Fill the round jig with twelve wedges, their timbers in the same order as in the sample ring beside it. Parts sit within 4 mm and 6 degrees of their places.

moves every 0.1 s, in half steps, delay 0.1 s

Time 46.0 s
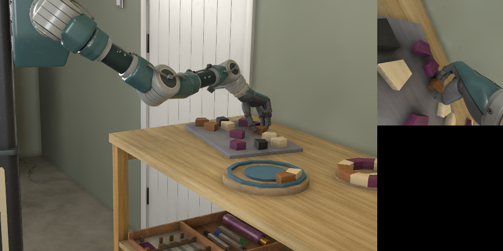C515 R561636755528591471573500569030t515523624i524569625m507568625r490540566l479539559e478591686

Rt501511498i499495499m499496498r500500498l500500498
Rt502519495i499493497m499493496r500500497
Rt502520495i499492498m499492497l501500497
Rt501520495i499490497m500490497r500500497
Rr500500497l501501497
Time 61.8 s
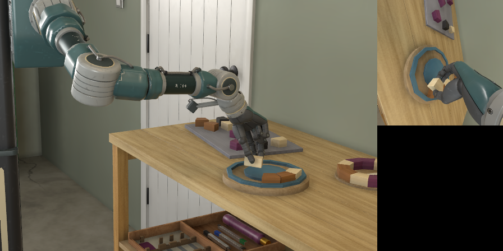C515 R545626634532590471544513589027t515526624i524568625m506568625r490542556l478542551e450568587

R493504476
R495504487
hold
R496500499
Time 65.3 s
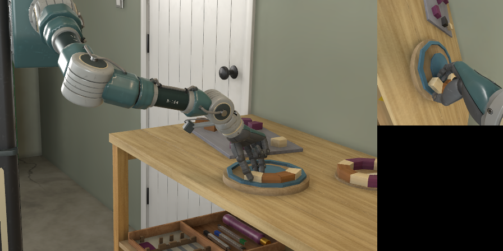C515 R545635630536591480547500588042t515519624i524578625m506574625r490540564l478540558e446568585

Ri500502501r500500502l501499502
Ri500501501
hold
R498496502m500501500
R498490502
R498478502i501500500
R498466502i500497500
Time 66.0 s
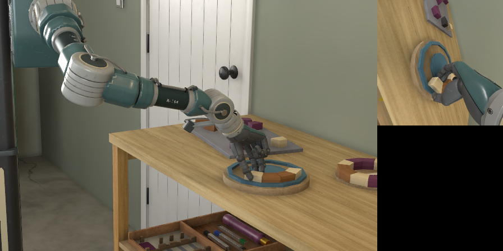C515 R545634631536591480547501588043t515519624i524579626m506575625r490540566l479539560e446568585

R499460516
R499460543500498500500
R501466574500494500500
R502474598500492500500
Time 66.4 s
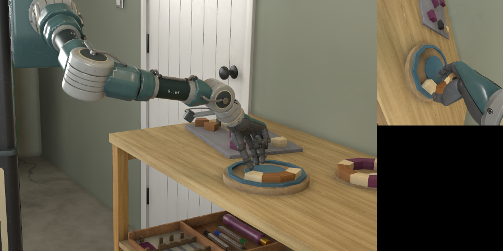C515 R545627634536591480546501589042t515519624i524576626m506575625r490540566l479539560e447565585

R502482613500492500500
R503486617500494500500
R503490617500494500500
R503490617500492500500
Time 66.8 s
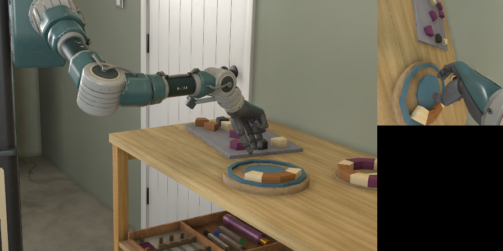C515 R546623654537591482542501591042t515519624i524576626m506575625r490540566l479539560e453576593

R503492617502492498500
R503494617502492498500
R501496616500494500500
R503496617500494500500
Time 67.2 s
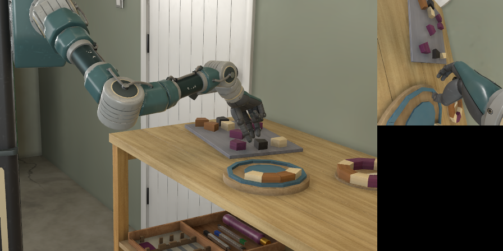C515 R547622678538591485537500593042t515519624i524576626m506575625r490540566l479539560e462587606

R503498617500492500500
R503500617500492498500
R501500616500492498500
R501500615500494500500
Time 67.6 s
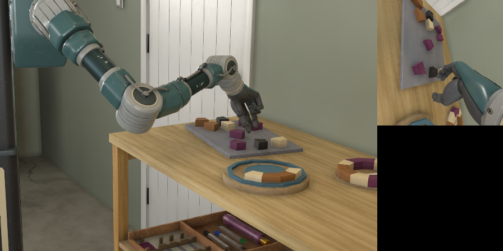C515 R548622701539591486533500595042t515519624i524576626m506575625r490540566l479539560e471593623

R503500615500494500500
R503500617500492500500
R503502617502492498500
R503502615502492498500
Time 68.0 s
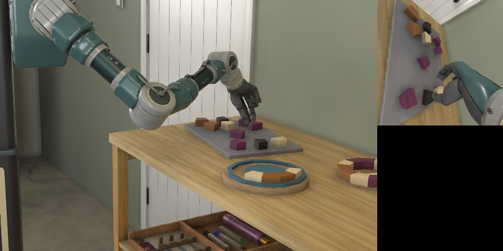C515 R548622725539591488528501596042t515519624i524576626m506575625r490540566l479539560e478595642

R501504615500492498500
R503504617500492498500
R503506617500494500500
R503508615500494500500
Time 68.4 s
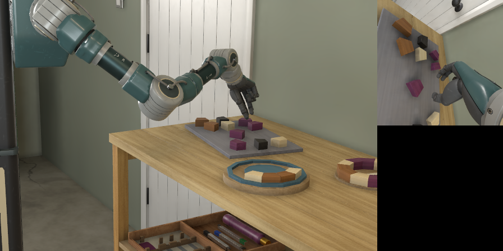C515 R549623748540591490523500597042t515519624i524576626m506575625r490540566l479539560e482593661

R502508611502494498500
R502510602502494498500
R501512586500494498500
R501512567500494500500e501456566
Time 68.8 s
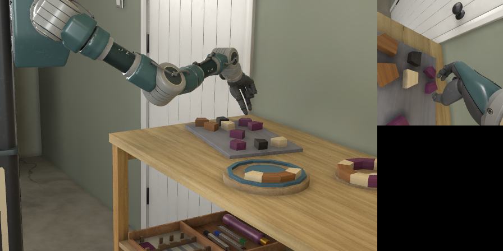C515 R550625770540591492519500598042t515519624i524576626m506575625r490540566l479539560e482588682

R499514545e503462544
R501508523e503474523
R498508508e500490510
Re501494504
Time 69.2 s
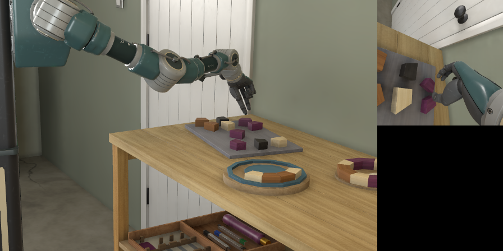C515 R550628781540591493516501599042t515519624i524576626m506575625r490540566l479539560e482581692

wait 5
R496500499
hold
hold
hold
